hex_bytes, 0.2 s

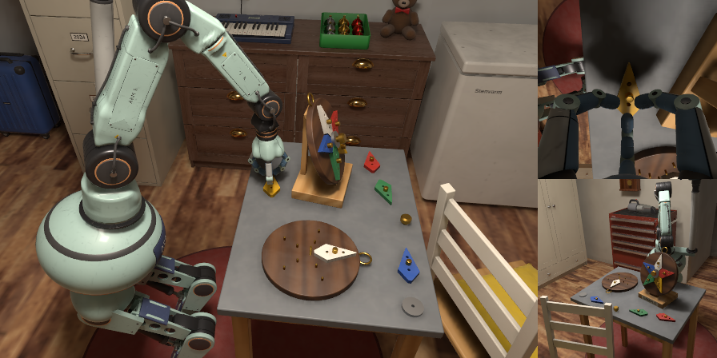R 1 789 963, 6 100 2, 87 -4 -49, 23, tips 0 -20 132, 17 10 133, -17 9 133. Base. Camera 828, 0 64 77, 100 0 0

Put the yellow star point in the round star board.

8148158B685E7927FDD65800800800800800800800800800800800800
